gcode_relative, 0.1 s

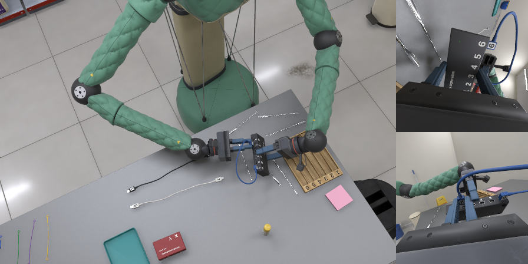R 661 -307 119, 53 84 6, 85 -53 0, 15. L 719 -275 76, -46 -76 -47, -26 -39 88, 70. Camera 1145 -765 1692, -37 19 -91, 57 82 -6

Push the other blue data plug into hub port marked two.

T1 G91 G1 X1.1 Y1.2 Z-2.2 A0.0 B0.0 C0.0 S0.0
T2 G91 G1 X0.0 Y0.0 Z0.0 A0.0 B0.0 C0.0 S59.6
